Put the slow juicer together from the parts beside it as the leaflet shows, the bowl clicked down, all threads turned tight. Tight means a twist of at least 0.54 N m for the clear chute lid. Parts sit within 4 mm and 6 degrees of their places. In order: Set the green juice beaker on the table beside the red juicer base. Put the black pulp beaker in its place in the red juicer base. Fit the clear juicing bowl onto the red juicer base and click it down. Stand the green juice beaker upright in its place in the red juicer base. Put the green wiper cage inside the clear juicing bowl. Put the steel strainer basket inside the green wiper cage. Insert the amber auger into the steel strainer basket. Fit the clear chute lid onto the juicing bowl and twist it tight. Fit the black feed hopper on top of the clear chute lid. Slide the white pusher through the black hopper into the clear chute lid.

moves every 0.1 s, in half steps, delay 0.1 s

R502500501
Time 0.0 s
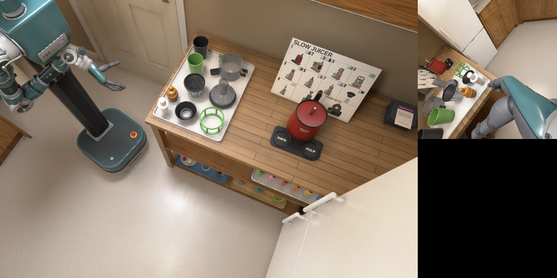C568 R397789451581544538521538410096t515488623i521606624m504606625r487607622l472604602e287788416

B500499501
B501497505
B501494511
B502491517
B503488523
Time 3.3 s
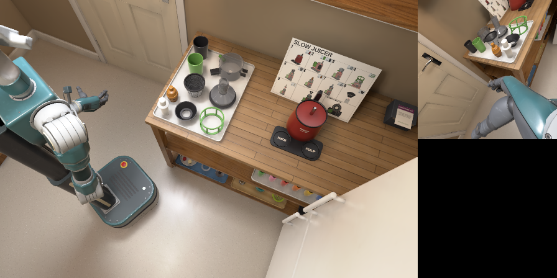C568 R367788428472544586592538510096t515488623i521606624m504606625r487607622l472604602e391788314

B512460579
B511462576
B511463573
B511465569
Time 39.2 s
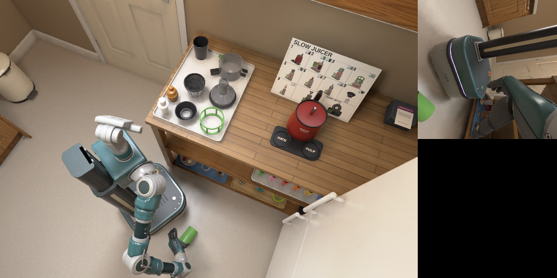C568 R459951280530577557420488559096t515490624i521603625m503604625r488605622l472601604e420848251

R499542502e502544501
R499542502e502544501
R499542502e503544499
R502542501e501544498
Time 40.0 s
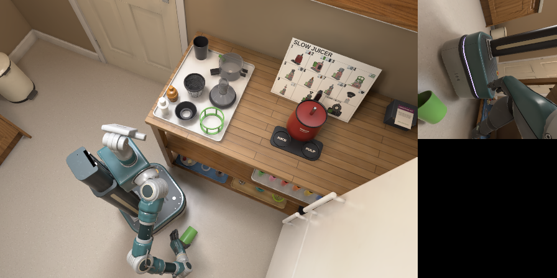C568 R459971280530577557420488559096t515490624i521603625m503604625r488605622l472601604e420869251

R501542503e500544500
R499542502e500546500
R500544500e502546501
R500544500e502546501
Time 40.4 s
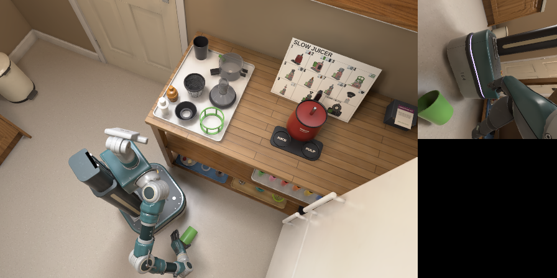C568 R459980280530577557420488559096t515490624i521603625m503604625r488605622l472601604e420878251

R500544500e502546501
R500544500e502546501
R500542500e502544501
R501540503e500542500
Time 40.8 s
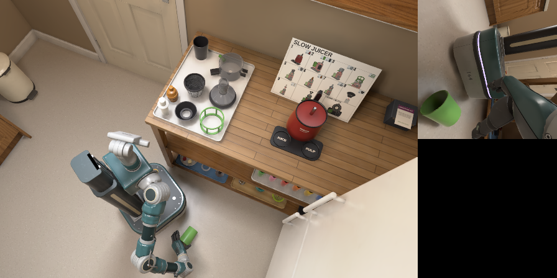C568 R459989280530577557420488559096t515490624i521603625m503604625r488605622l472601604e420887251

R499542502e500544500
R500544500e502546501
R500542500e502544501
R502542501e502544501
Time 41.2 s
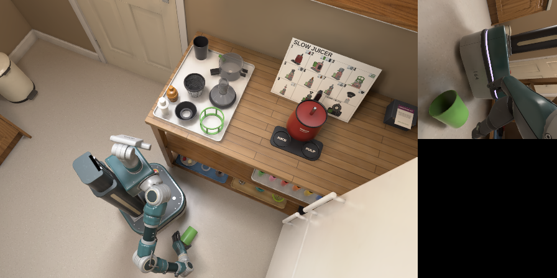C568 R459997280530577557420488559096t515490624i521603625m503604625r488605622l472601604e420894251

R500540500e501542498
R500538500e499540497
R500532500e498536496
R500524500e498528499
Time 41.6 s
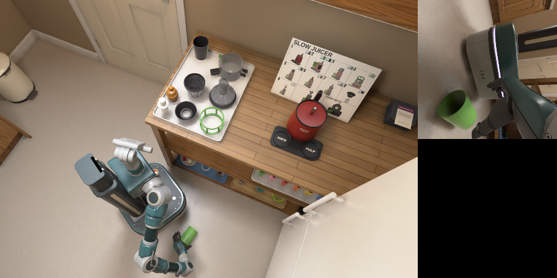C568 R459999280530577557420488559096t515490624i521603625m503604625r488605622l472601604e420904251

R500516500e500520500
R499510502e502512501
Re502508501
hold
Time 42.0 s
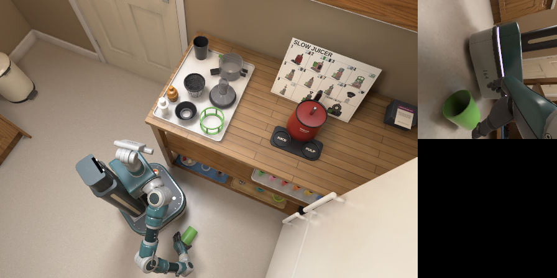C568 R459999280530577557420488559096t515490624i521603625m503604625r488605622l472601604e419907251

hold
R503524502t500498500i500503499m501502500r500502500l499503498
R504548500
R506558502499500502500
R504556500
